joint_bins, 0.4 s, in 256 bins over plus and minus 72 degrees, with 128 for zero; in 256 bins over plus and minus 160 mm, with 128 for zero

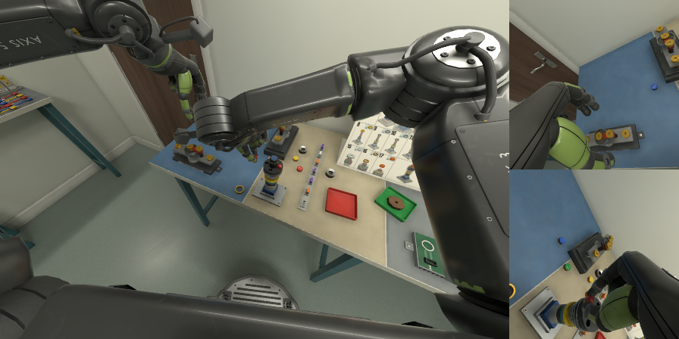R joints 111 -1 -102 100 -107 98 -85, 437 43 195, 3 -32 -95, 100 -3 4, 1, tips 16 35 123, 16 57 125, 6 45 63, -11 43 56, -22 41 51. L joints 132 50 -109 112 -92 75 -119, 482 200 313, 0 0 -100, -100 0 0, 63, tips 15 -7 125, 24 -85 126, 6 -86 126, -10 -41 66, -22 -39 60. Torso joints 431. Base. Head 6 50. Camera 100 10 545, 63 6 -77, 10 -99 0

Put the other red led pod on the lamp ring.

127 132 125 128 126 126 125 0 128 128 128 128 128 128 128 128 128 128 128 128 128 128 128 128 128 128 128 128 128 128 168 128 128 128 128 128 128 128 128 128 128 128 128 128 128 128 128 128 128 128 128 128
